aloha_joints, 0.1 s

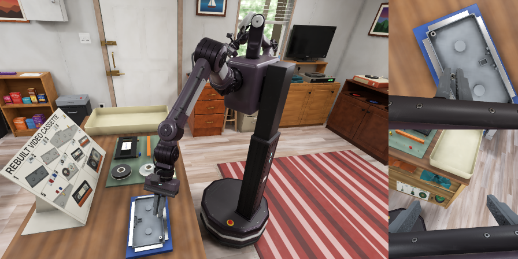R joints 129 68 -65 146 -65 32 -63, 324 -47 388, 40 59 -71, 92 -28 29, 110. L joints 27 132 -109 95 -16 6 4, -49 768 51, -18 38 -91, 91 42 0, 8. Torso joints 729. Base. Camera -420 1036 642, 56 -66 -50, -75 -66 4
[0.472, 2.309, -1.895, 1.661, -0.283, 0.111, 0.071, 0.07, 2.259, 1.188, -1.131, 2.551, -1.128, 0.565, -1.094, 1.00, 0.729, 0.000, 0.000, 0.000]

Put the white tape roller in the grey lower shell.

[0.475, 2.304, -1.899, 1.659, -0.280, 0.107, 0.072, 0.00, 2.259, 1.188, -1.131, 2.550, -1.128, 0.565, -1.094, 1.00, 0.729, 0.000, 0.000, 0.000]
